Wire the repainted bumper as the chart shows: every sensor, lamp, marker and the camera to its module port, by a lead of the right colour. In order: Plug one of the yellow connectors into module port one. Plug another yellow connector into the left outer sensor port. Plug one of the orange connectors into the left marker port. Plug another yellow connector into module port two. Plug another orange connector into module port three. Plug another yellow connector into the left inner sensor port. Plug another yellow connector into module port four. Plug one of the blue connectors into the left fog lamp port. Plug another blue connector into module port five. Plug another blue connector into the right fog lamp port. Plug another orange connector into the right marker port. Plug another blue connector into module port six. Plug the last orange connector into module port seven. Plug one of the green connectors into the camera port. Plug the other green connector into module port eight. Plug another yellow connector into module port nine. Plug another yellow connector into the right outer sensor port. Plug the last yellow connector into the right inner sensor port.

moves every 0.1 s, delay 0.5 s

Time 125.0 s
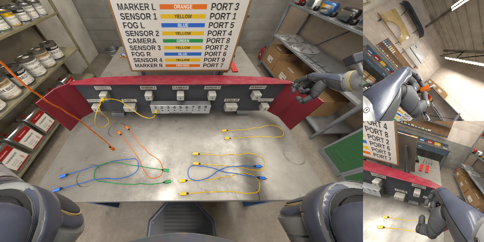C552 R611584342463593506516500599015t517526606i517568607m506543574r490541565l479540559e623586253 L424453301594475522529532410003t518466606i519443608m506455563r490457555l477458551e384552277 E500552

L567508500500514500500t504485491i502515490e527500526
L567523500500514500500t503483490i504516489e529512526
L567534500500513500500t502481489i504518488e531524527
L567538501500513500500
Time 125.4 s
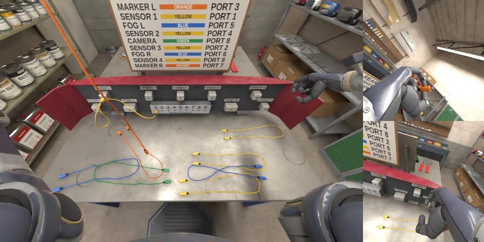C552 R611584342463593506516500599015t517526606i517568607m506543574r490541565l479540559e623586253 L454453301597476502510532406002t517466606i524444607m506455563r490457555l477458551e392550288 E500552

L551532502500510500500
L519519506500503500500
L490510514500495501500t502483491i504517489
L473510524500490502500t501485492i503515490m500500499
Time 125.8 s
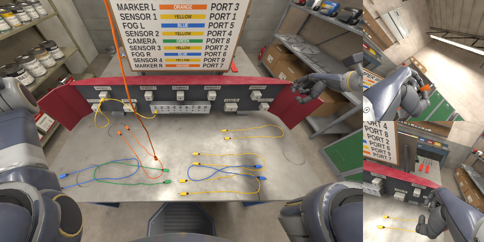C552 R611584342463593506516500599015t517526606i517568607m506543574r490541565l479540559e623586253 L480456300596476484492532405002t519466606i519443607m506455563r490457555l477458551e404550299 E500552

L465514533499486503500t500489495i502512493l501500499
L462518540499484503500t500493497i502509496
L461522539498483505500i499509495l501500500
L460526534496484508500t502492496e478516480
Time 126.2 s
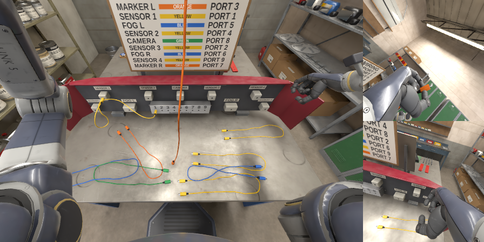C552 R611584342463593506516500599015t517526606i517568607m506543574r490541565l479540559e622586253 L505471302592476468477532408002t519466606i519443607m506455563r490457555l477458551e414559306 E500552

L460530526494484512500t502491495i499510493e477510478
L459535519492484516500t502489494i501512492
L459539514490485519500t502487493i503513492m500500501
L460541513488485520500t502485492i503515491
